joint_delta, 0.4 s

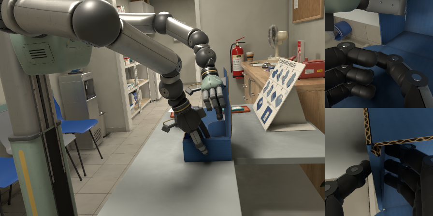R joints 79 33 -109 99 -49 -30 57, 569 -121 48, 37 10 -92, -4 99 9, 13, tips 0 -17 144, 23 15 146, 0 14 146, -23 12 145. L joints 86 17 -108 78 -35 9 57, 625 -82 144, 14 -58 -80, 17 81 -56, 0, tips 0 1 143, 23 -11 109, 0 -13 110, -23 -10 110. Torso joints 828. Base. Camera 604 -986 393, -18 96 -22, 98 16 -10

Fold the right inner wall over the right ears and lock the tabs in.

R500500500500500500500487t500504499i500499499m500498499r500498499 L468454496449514491492500t500501501i500499499m500501499r500499499 B500500500
